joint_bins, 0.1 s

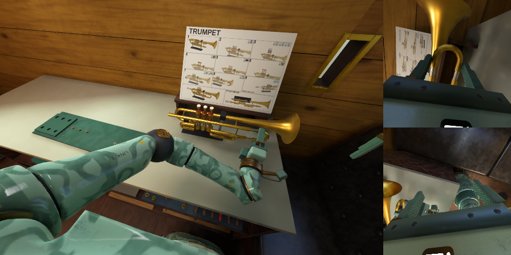R joints 90 79 -66 125 -130 133 -122, 360 -360 240, -1 0 -100, -87 -50 1, 110. L joints 68 -9 -110 80 4 -105 51, 517 -146 115, 98 -20 1, 1 1 -100, 67. Torso joints 331. Base. Head 15 48. Camera 145 20 526, 65 17 -74, 26 -97 0

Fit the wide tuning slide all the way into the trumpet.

128 128 128 128 128 128 128 255 128 132 128 133 127 127 128 136 128 128 128 128 128 128
